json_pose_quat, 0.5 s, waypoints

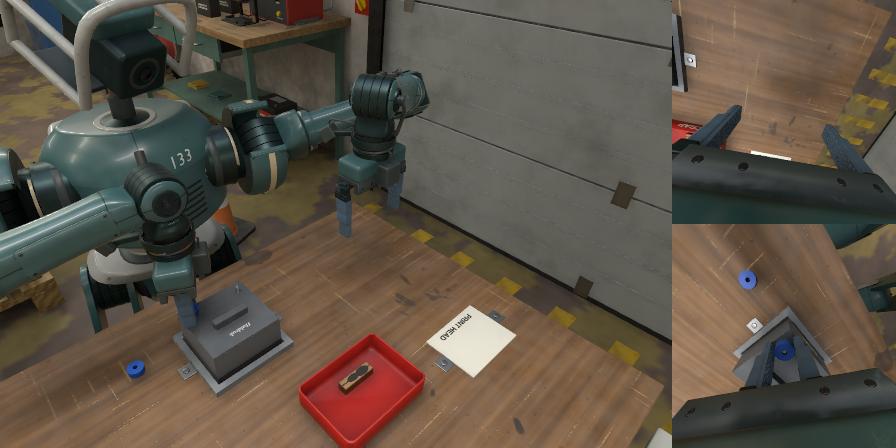R 316 -4 76, 1 0 -100, -97 23 -1, 28. L 304 322 135, 0 1 -100, -25 97 1, 110. Base. Camera 843 -44 586, -71 39 -59, 49 87 0
{"right": {"position": [0.316, -0.004, 0.076], "rotation": [0.003, -0.619, 0.785, -0.002], "gripper": 0.028}, "left": {"position": [0.304, 0.322, 0.135], "rotation": [0.000, -0.124, 0.992, 0.005], "gripper": 0.110}, "base": [0.000, 0.000, 0.000]}

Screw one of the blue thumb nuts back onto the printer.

{"right": {"position": [0.315, -0.004, 0.076], "rotation": [0.002, -0.120, 0.993, -0.002], "gripper": 0.018}, "left": {"position": [0.305, 0.323, 0.135]}}
